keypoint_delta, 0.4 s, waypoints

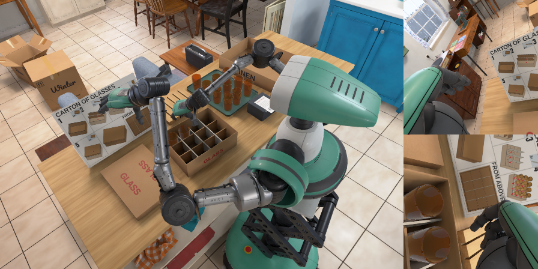R -135 884 873, 4 94 34, -99 0 13, 44, tips 15 6 124, 15 87 125, 6 44 72, -10 41 63, -22 40 56. L -279 574 602, -25 96 11, 89 27 -37, 96, tips 15 12 123, 21 -106 124, 4 -106 125, -13 -107 122, -28 -104 102. Base. Camera 1029, -4 75 66, 100 5 0

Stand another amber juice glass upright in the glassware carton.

R531495666506499496498500499t500499500i500500500m500500502r500499502l500500504 L500500501500501499500501499t500500500 B500500500
